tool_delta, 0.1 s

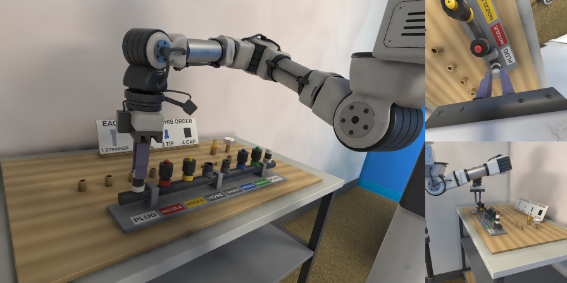R -115 207 453, 0 100 0, 45 1 -89, 19. Base. Camera 312, 4 28 96, 99 -14 0

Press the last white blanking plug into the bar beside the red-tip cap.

R500500498500500500515 B500500500
